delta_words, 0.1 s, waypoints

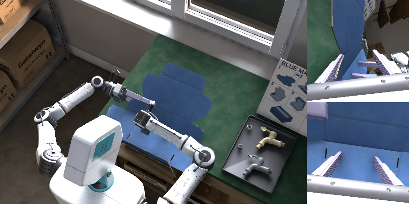R -54 1788 947, 17 94 30, 88 0 -48, 99. L -90 1737 1058, 91 20 -36, 8 -95 -30, 92. Base. Camera 2549, -3 85 53, 100 3 0

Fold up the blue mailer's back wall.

R right 2 down 11 away 1 tipaway 0 open 1 L left 3 up 4 near 4 tipaway 4 cw 2 tipright 1 close 9 B500500500
